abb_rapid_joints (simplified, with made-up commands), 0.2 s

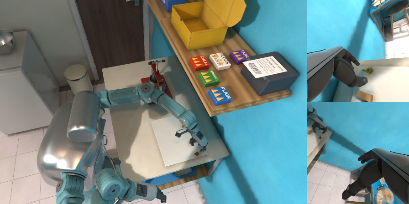R joints 151 55 -76 102 -82 108 -131, 470 -276 346, 0 0 -100, 100 0 0, 96, tips 15 -12 123, 21 106 124, 4 106 125. L joints 117 15 -96 58 91 -56 15, 726 58 80, 0 1 -100, -86 50 0, 27, tips 15 -17 124, 15 -76 125, 6 -43 74. Torso joints 139. Base. Camera 503 -443 1144, -4 61 -80, 100 7 1
T_ROB_R: MoveAbsJ [150.7,55.1,-76.4,102.5,-82.0,107.6,-130.9], v10, fine, tool0;
T_ROB_R: g_MoveTo 96.0;
T_ROB_R: Set_thumb [15.0,-12.0,123.1];
T_ROB_R: Set_index [21.2,105.6,124.3];
T_ROB_R: Set_middle [4.0,106.3,125.3];
T_ROB_L: MoveAbsJ [117.0,15.1,-96.3,58.5,90.6,-56.1,15.3], v10, fine, tool0;
T_ROB_L: g_MoveTo 27.2;
T_ROB_L: Set_thumb [14.6,-17.4,124.2];
T_ROB_L: Set_index [15.0,-76.0,125.2];
T_ROB_L: Set_middle [6.4,-43.4,74.4];
Set_torso [139.4];
Set_base [0.0,0.0,0.0];

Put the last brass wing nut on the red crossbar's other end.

T_ROB_L: MoveAbsJ [117.1,15.2,-96.3,58.5,90.4,-56.0,15.4], v10, fine, tool0;
T_ROB_L: g_MoveTo 26.9;
T_ROB_L: Set_thumb [15.2,-16.9,124.2];
T_ROB_L: Set_index [14.9,-75.8,125.1];
T_ROB_L: Set_middle [6.3,-43.3,74.4];
